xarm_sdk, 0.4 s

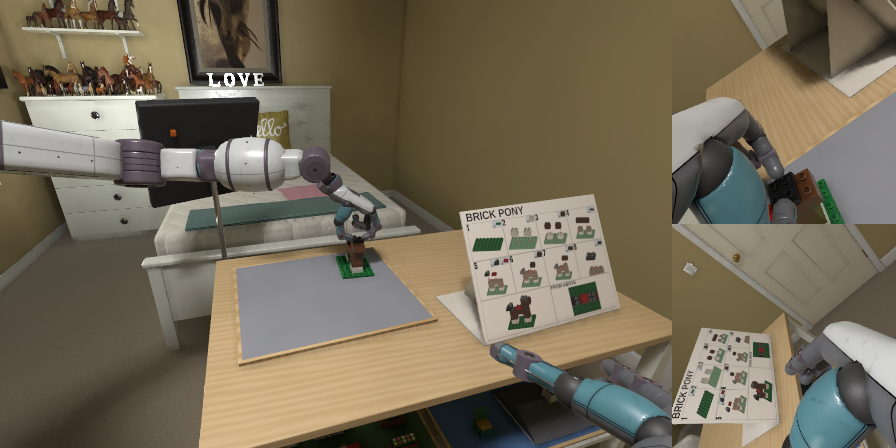R 669 -533 253, 52 82 -24, 76 -57 -31, 119, tips 21 -14 152, 30 130 154, 6 130 155. L 923 41 115, -3 -3 -100, -87 49 1, 13, tips 24 -34 134, 26 -80 136, 9 -55 79. Base. Camera 303 -574 541, 60 69 -40, 75 -66 0
right.set_servo_cartesian([669.1, -532.6, 252.5, -128.4, -67.0, 3.8])
right.set_gripper_position(850)
right.move_thumb(21.3, -13.6, 151.9)
right.move_index(29.9, 129.6, 153.6)
right.move_middle(5.8, 130.3, 154.5)
left.set_servo_cartesian([923.0, 40.9, 114.8, 179.5, -2.4, -119.2])
left.set_gripper_position(95)
left.move_thumb(24.5, -33.8, 133.6)
left.move_index(25.9, -79.6, 136.0)
left.move_middle(8.6, -55.5, 79.3)
base.move(0.0, 0.0, 0.0)

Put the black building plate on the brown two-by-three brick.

right.set_servo_cartesian([670.4, -533.0, 252.3, -128.4, -67.0, 3.9])
right.move_thumb(21.2, -13.5, 151.9)
right.move_middle(5.7, 130.2, 154.5)
left.set_servo_cartesian([922.9, 41.0, 105.6, 179.4, -2.4, -119.2])
left.set_gripper_position(0)
left.move_thumb(25.3, -44.6, 129.0)
left.move_index(27.8, -68.8, 131.2)
left.move_middle(8.5, -55.5, 79.2)
base.move(0.1, -0.1, 0.0)
